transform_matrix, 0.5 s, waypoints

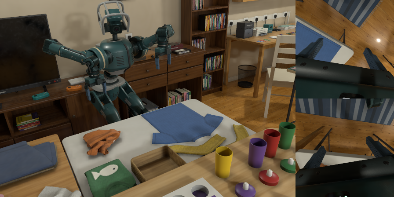R 282 -413 895, 0 0 -100, 0 100 0, 110. L 479 -2 1005, 0 0 -100, 0 100 0, 110. Base. Camera 1441 -1223 1496, -61 67 -42, 75 66 -6
right matrix: -1.000 0.000 0.002 0.282 0.000 1.000 0.000 -0.413 -0.002 0.000 -1.000 0.895; gripper: 0.110
left matrix: -1.000 0.001 0.003 0.479 0.001 1.000 -0.001 -0.002 -0.003 -0.001 -1.000 1.005; gripper: 0.110
base: 0.000 0.000 0.000

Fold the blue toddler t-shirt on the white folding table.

right matrix: -1.000 0.000 0.000 0.283 0.000 1.000 0.000 -0.414 0.000 0.000 -1.000 0.894
left matrix: -1.000 0.000 0.000 0.481 0.000 1.000 0.000 -0.002 0.000 0.000 -1.000 1.004
base: 0.108 -0.004 -0.110
